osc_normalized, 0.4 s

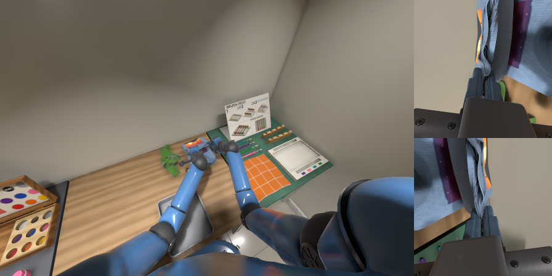R 688 -139 145, 73 37 -58, 51 26 82, 7. L 652 -23 144, 82 10 -57, -56 -7 -82, 7. Base. Camera 108 -15 845, 67 -12 -74, -18 -98 0

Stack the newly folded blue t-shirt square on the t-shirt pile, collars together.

[-0.116, -0.037, -0.158, 0.012, -0.022, 0.001, 0.88, -0.117, -0.036, -0.156, 0.000, -0.026, -0.001, 1.00, 0.000, 0.000, 0.000]
